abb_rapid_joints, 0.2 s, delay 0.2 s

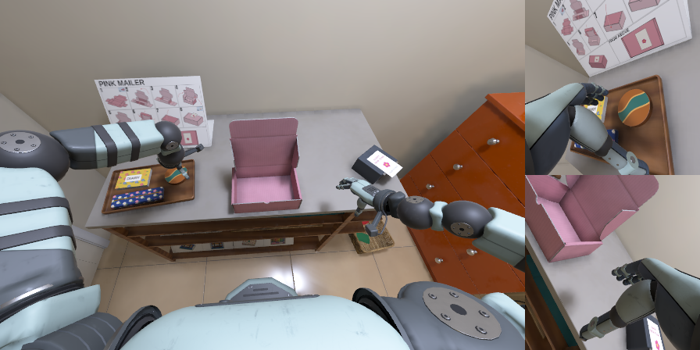R joints 49 100 109 140 22 21 -86, 381 -293 949, 16 7 -98, 93 33 17, 81, tips 13 -11 103, 18 87 105, 3 89 106, -11 90 102. L joints 106 30 53 91 70 23 16, 563 277 917, 0 -1 -100, -70 -71 1, 81, tips 12 21 98, 18 -99 98, 3 -100 99, -11 -100 96. Torso joints 775. Base. Head -4 56. Camera 125 -6 1496, 56 -4 -83, -7 -100 0
T_ROB_R: MoveAbsJ [49.0,100.5,108.7,139.7,22.0,21.4,-85.7], vmax, fine, tool0;
T_ROB_R: g_MoveTo 80.6;
T_ROB_R: Set_thumb [12.6,-10.5,103.1];
T_ROB_R: Set_index [17.7,87.4,104.8];
T_ROB_R: Set_middle [3.4,89.2,105.5];
T_ROB_R: Set_ring [-10.7,90.0,102.0];
T_ROB_L: MoveAbsJ [105.6,30.3,53.3,90.8,70.2,22.7,15.8], vmax, fine, tool0;
T_ROB_L: g_MoveTo 80.6;
T_ROB_L: Set_thumb [12.5,20.9,97.9];
T_ROB_L: Set_index [17.7,-99.1,97.9];
T_ROB_L: Set_middle [3.2,-100.3,99.1];
T_ROB_L: Set_ring [-10.5,-100.2,96.0];
Set_torso [775.3];
Set_base [0.0,0.0,0.0];
Set_head [-4.0,55.9];

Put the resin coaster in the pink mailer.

T_ROB_R: MoveAbsJ [49.0,100.5,108.7,139.7,21.9,21.3,-85.8], vmax, fine, tool0;
T_ROB_R: Set_thumb [12.5,-10.4,103.7];
T_ROB_R: Set_index [17.7,88.6,104.6];
T_ROB_R: Set_middle [3.4,89.1,105.5];
T_ROB_R: Set_ring [-10.6,90.0,102.1];
T_ROB_L: MoveAbsJ [98.5,21.9,51.4,62.9,69.0,13.8,13.1], vmax, fine, tool0;
T_ROB_L: Set_thumb [12.5,21.1,97.8];
T_ROB_L: Set_index [17.7,-98.8,98.0];
T_ROB_L: Set_middle [3.2,-100.7,98.9];
T_ROB_L: Set_ring [-10.6,-100.9,96.0];
Set_base [0.0,-0.1,0.0];
